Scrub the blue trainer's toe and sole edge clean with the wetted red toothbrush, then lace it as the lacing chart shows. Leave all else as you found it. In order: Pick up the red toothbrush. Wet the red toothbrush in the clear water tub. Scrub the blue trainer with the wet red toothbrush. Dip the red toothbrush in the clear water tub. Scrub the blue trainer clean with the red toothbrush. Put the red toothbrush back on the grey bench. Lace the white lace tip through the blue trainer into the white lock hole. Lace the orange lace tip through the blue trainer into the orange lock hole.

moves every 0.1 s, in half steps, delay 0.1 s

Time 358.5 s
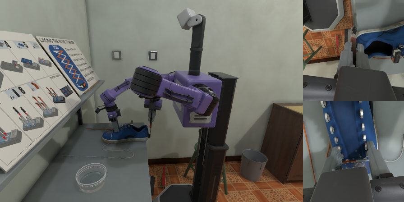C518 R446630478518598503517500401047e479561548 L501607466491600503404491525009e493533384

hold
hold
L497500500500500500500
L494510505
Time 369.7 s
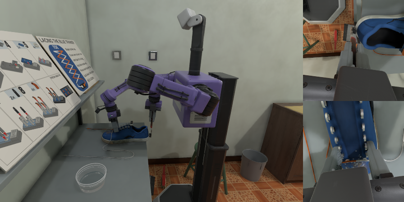C518 R446630477517598503515500401047e479561547 L501613476492600505402491518009e489533395

L482500488501510504500
L501500512497502510500
L511500529
L510498537496496505500
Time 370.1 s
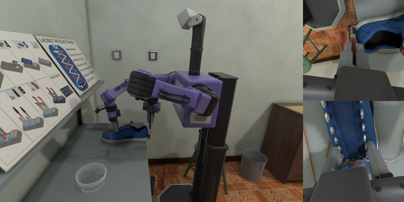C518 R446630477518598503516500401047e479561548 L499613473493600506405491530009e490535391

L503498542497476500500
L498498546495452496500e497474568
L494500553493428500500e504464588
L492500557491412504500e513458597
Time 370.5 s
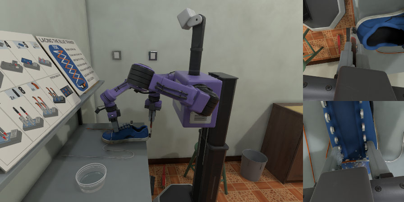C518 R446630477518598503518500402047e478561547 L501613479493600499402493519009e488531401

L487500554494406509500
L482500547499404513500
L476500539503404515500
L469500532502402516500
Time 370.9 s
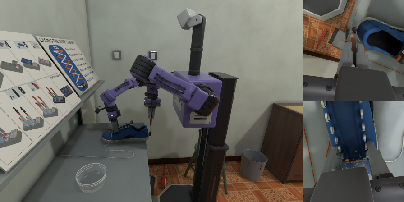C518 R446630477518598503518500402047e478561547 L500613488496599490406493467009e491525417

L461500528501404512500e525470546
L453500524499406508500e520478542
L447500518497410510500e518482536
L445500512497416512500
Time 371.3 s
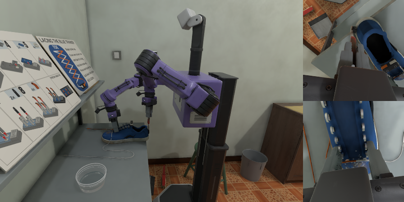C518 R446630477517598503518500402047e479561547 L495613493499599490439491421009e494521424

L445500505497430520500
L443500496497448527500
L439502494496470532500
L435504492494484536500
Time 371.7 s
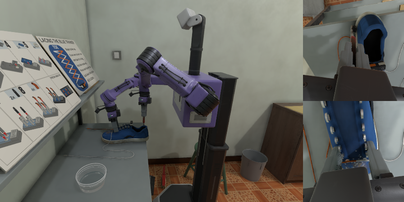C518 R446630478517598503516500401047e479561547 L487613496498600490479490403009e497518428

L441504493496480532500
L453504492498470528500
L470502492497474520500
hold
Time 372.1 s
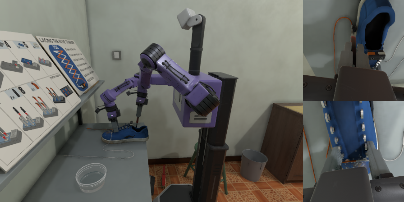C518 R446630477517598503515500401047e479561547 L478613496483598491495490401009e501514431

hold
L494502492494498505500
hold
hold
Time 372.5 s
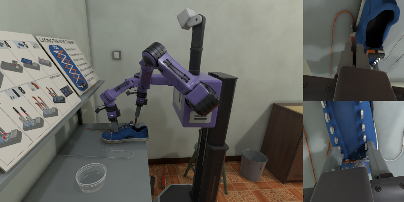C518 R446630477517598503515500401047e479561547 L476614496480598491501491400009e502513433

hold
L504498492497484502500
L516496491498468501500
L535496490499470491500
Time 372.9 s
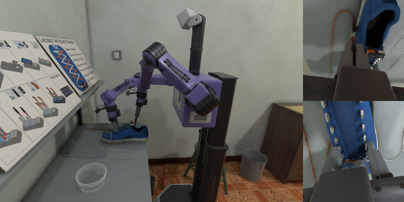C518 R446630477517598503515500401047e479561547 L476614496479597491504491400009e502513433

L553496489495482479500
L559498490492504469500
L557500491491524467500e469526478
L552502490493548476500e470526475
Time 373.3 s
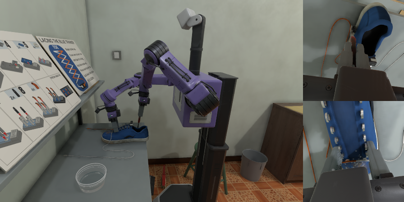C518 R446630477517598503515500401047e478561547 L483612495487599490515492401009e503512432

L549504487492568486500e477520475
L549502482494584495500e482514471
L549502475492594496500
L542502470492598496500
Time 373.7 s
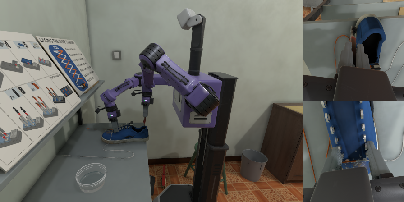C518 R446630477517598503515500401047e478561547 L491613494493599492480491402009e499515427

L534502466492600496500
L525502463494602495500
L520500459494602495500
L512502452497602495500e470544423
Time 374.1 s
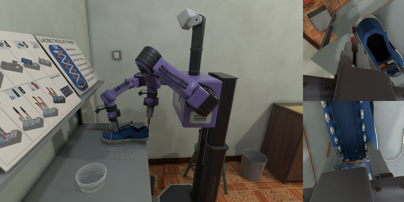C518 R446630477517598503514500401047e479561547 L498613490491600495430491429009e495518419

L508500445502604499500
L504502440505604504500
L500502441507604507500
L494502447501592512500
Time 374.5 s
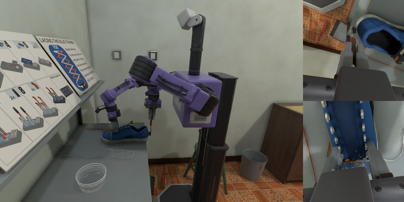C518 R446630477517598503514500401047e479561547 L501612482493600503402494481009e490527403

L489502457498578514500e502534437
L476502460499550508500
L470502465502526503500
L485500486501510504500
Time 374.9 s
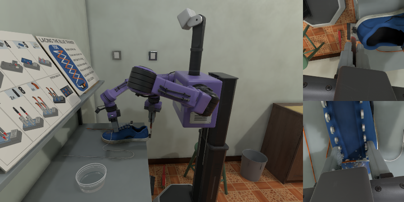C518 R446630477517598503516500401048e479561547 L500613474493599508404491528009e490534390

L503500510497504510500
L511500529
L511498536498496504500
L505498541496480498500
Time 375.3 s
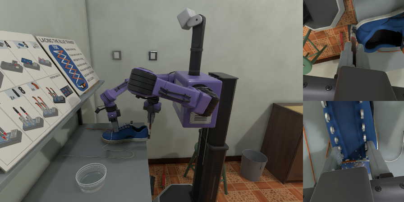C518 R446630477517598503517500401048e478561547 L500613473492599507406490532009e490534391

L500498544495458496500
L496500552490432500500e499462592
L491500556490414503500
L487500554493406507500
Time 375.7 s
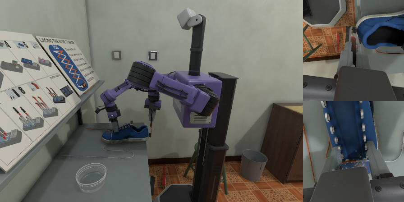C518 R446630477517598503518500402048e479561547 L501613480494600500401494512009e489529403

L483500549499404513500
L478500541503404518500
L468500535503404515500
L458500530502404513500e526470550
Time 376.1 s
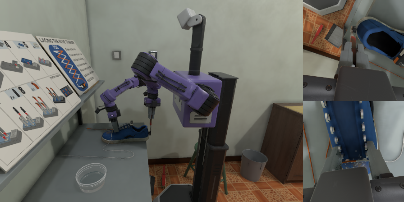C518 R446630477517598503518500402047e478561547 L499613488495600492410492458009e492522418

L450500526500406510500e523478545
L445500520498410511500e523480542
L445500512495416513500e525478541
L444500504497430520500
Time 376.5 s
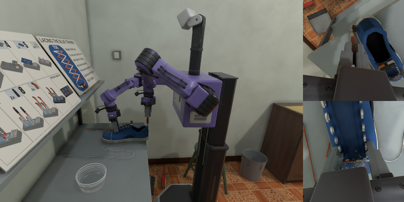C518 R446630478517598503517500401047e479561547 L494613494498600491446492416009e495519424

L443502496497448527500
L437502494496468535500
L434504493494482536500
L437504494497476534500
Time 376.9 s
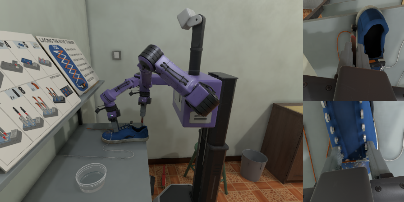C518 R446630478517598503515500401048e479561547 L485613495490599491479489403009e499515429

L447504491499462530500
L477502492500450520500
L505500489502450503500
L533496488499462488500
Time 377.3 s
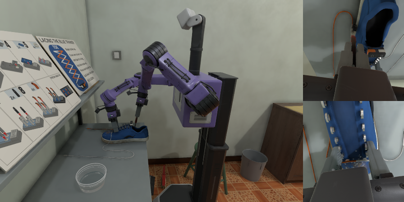C518 R446630477517598503515500401047e478561547 L476613496478597491500491400009e503512433

L553496489494480475500
L559498490492504469500
L557502491491524467500
L553502489491548477500
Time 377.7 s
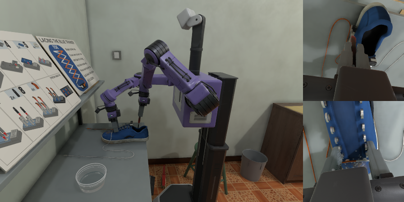C518 R446630477517598503515500401048e478561547 L483612495487599490514492401009e504511432

L551502485491568484500e474520474
L549502479493584493500e477516468
L546502475492594496500
L541502471493598497500
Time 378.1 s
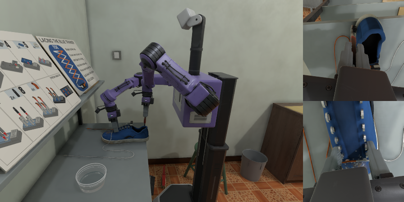C518 R446630477517598503515500401048e478561547 L492612494494599491479490403009e499514427

L534502466492602496500
L526502461494602495500
L519502457493602493500
L511502450498602497500e470544421
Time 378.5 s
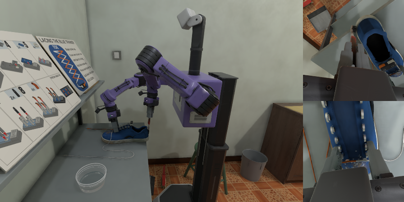C518 R446630477517598503514500401048e479561547 L498612489491600495429490430009e495518419

L506500444504604499500
L502502442507606503500
L498502442506604508500
L494504450501592512500
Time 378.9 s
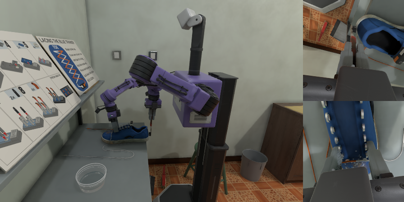C518 R446630477517598503514500401048e479561547 L501612481493600503402494483009e490526403

L490502458499576513500e503534439
L483502466500550510500e506528447
L478500469501526504500e508524450
L488500469501510502500
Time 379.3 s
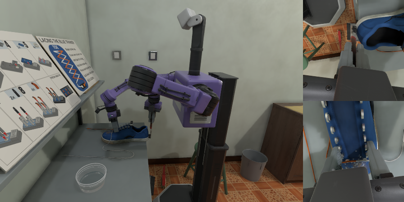C518 R446630477517598503516500401048e479561547 L500613474492599508405490528009e490533390

L502500469
L509500479
L509500489
hold
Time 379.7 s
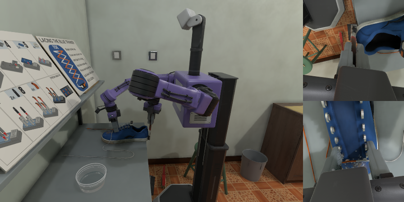C518 R446630477517598503516500401048e478561547 L500613469492599509406489532009e492534384

hold
hold
R501508504500492497500 L495472476502466499500
R501506504500486497500 L489444451504430499500
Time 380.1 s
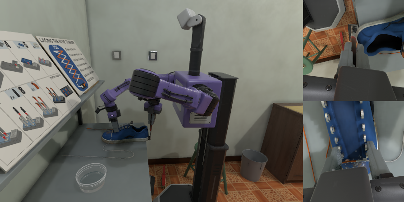C518 R446630477517598503517500401048e478561547 L500613468492599509406489532009e493534384

R501506504 L478426432506402498500
R501506504500492497522 L465432427506392498500e575448429
R500506503 L444448429506390498500e566466441
L424464432508390497500
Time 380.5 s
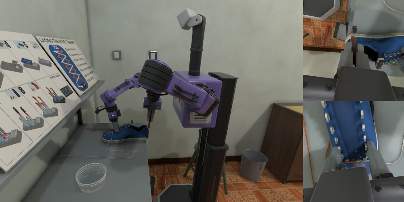C518 R447629478518598504522500403053e478561547 L497603459488599508402490485009e503526374

R500502500500500500500 L408472433507390500500
R503494500 L405476433507392500500
R511468502e500484510 L409480425508392501500
R518438502e503472518 L418484416510390503500
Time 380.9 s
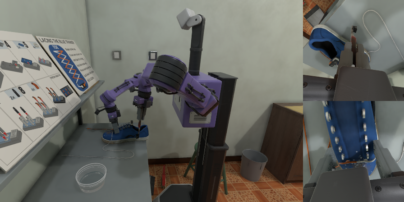C518 R447630478519598505523500403070e478562547 L483597447486599504430493429009e512522366

R518414502 L430486405511390502500
R516410501500504500524 L440488396512390503500e549508455
R516430501503526505500 L447490388513392505500e554518452
R521454502507550510500 L447492385513392505500e553522454
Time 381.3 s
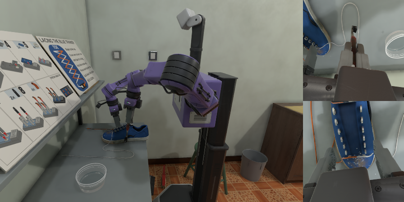C518 R449618478518598504522500403075e479555549 L471594432483599501487499401009e520522360

R526474501509568513500 L447492385513392505500
R525480504510574515500 L449494384515392504500
R526484506510576515500 L449494384516392506500
R528484505509576513500e511456509 L449496381517392507500
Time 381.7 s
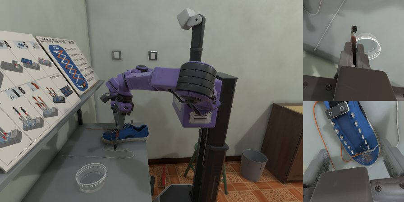C518 R453612479513599504489505401094e481547553 L462593413480598499548508412009e528526353

R528486505508576514500e514458512 L451496380517392507500
R527486503505576514500e515460514 L453496379519392506500
R527488503503576515500e517456510 L453496379520392508500e524522483
R527488503500578514500e517456507 L457496385519398509500e519520486
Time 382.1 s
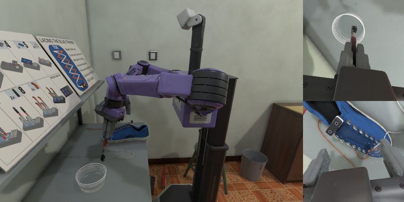C518 R458609479506600504446507416094e483539555 L453592393478598497589519459009e535529349

R528490505499578513500e519456509 L471498418512426506500
R528492505498578511500e519456506 L485500454
R528494505497578510500e520458503 L494500485501486502500
R528494505495578511500e520458500
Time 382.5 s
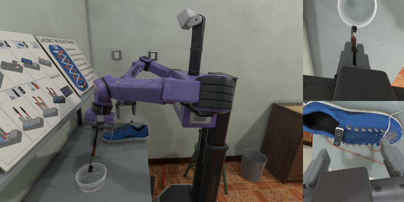C518 R462608480499600504414501449094e486532556 L448592378477597495597524505009e537532347

R528496505495576511500e520460500 L500500500
R528498502494576509500e522460499
R528500502493576507500e522460496
R528502502491578509500e523460494
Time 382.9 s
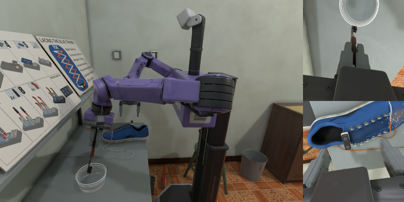C518 R467607481494600502400494493094e490525556 L447592378476597495597524507009e537532347

R530504503490578507500e523460494
R530504503490578507500e523462491
R530506503489578505500e525464490
R530508503488578504500e525464487
